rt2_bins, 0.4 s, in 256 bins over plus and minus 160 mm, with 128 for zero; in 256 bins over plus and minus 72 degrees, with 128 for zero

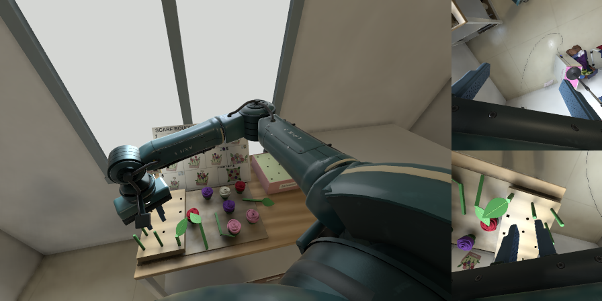R 403 -28 176, 0 0 -100, -9 100 0, 26. L 268 337 359, 0 -1 -100, -48 88 0, 110. Base. Head -36 37. Camera 100 -50 596, 65 -46 -60, -58 -81 0

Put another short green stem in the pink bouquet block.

0 128 136 115 128 128 129 195 128 128 128 128 128 128 0 128 128 128 128 128
